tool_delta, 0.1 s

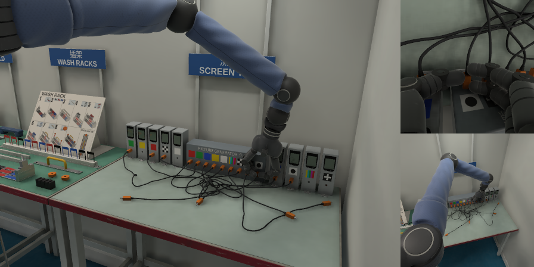R 226 504 1082, -18 97 18, -90 -24 37, 4, tips 0 -15 159, 15 9 160, -15 14 160. Base. Camera 543, 0 30 95, 100 -2 0

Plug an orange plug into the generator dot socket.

R501499500500500500496t500518488i500486491m500485492
